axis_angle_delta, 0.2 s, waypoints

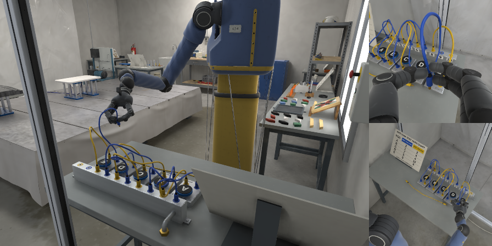R 609 -611 218, 83 8 -55, 4 -100 -8, 3, tips 0 -16 158, 15 5 159, -15 14 160. Base. Camera 1641 -108 605, -93 -15 -34, -16 99 0

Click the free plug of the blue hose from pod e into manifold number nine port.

position: 1.4 -5.6 0.2; rotation: 0.02 -0.30 0.95 8.4; gripper: 0.0; thumb: 0.0 0.8 -0.4; index: 0.0 -0.6 -0.3; middle: 0.0 -0.7 -0.3
base: 0.0 0.0 0.0
